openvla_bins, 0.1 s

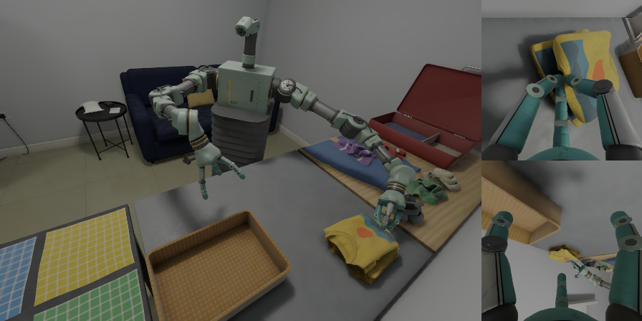R -68 74 726, 42 83 38, 65 -56 51, 142, tips 0 -82 147, 71 41 147, -71 41 146. L 550 257 774, -47 85 -24, -45 -46 -76, 0, tips 0 14 146, 6 0 149, -3 -3 148. Base. Camera 1492, 8 -79 -61

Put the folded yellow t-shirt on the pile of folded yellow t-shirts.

128 128 128 128 128 128 255 128 128 128 128 128 128 128 128 128 128 128 128 128 128 128 86 128 128 128 128 128 128 128 128 128 128 128 128
